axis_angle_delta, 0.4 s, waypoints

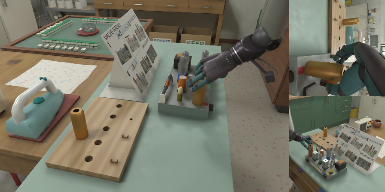R 451 -166 131, 42 -44 -79, 71 70 -1, 53, tips 14 13 124, 24 81 125, 6 81 125, -10 40 64, -22 39 58. Base. Camera 476 513 525, 21 -80 -56, -97 -24 -1

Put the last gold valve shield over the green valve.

position: 0.0 0.0 1.4; rotation: -0.77 -0.63 -0.02 0.8; gripper: 5.3; thumb: 0.0 0.0 0.0; index: 0.0 0.0 0.0; middle: 0.0 0.1 0.0; ring: 0.0 0.0 0.2; little: 0.0 0.0 0.1
base: 0.0 0.0 0.0
